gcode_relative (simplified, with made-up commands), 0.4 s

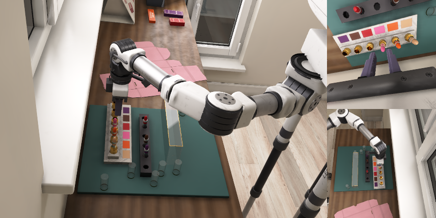R 790 -82 945, 2 1 -100, -1 100 1, 26. Base. Camera 803 848 1723, -14 -76 -63, -99 7 13

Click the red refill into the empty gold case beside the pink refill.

G91 G1 X-72.2 Y-27.8 Z1.0 A0.0 B-0.2 C-0.5 S25.9
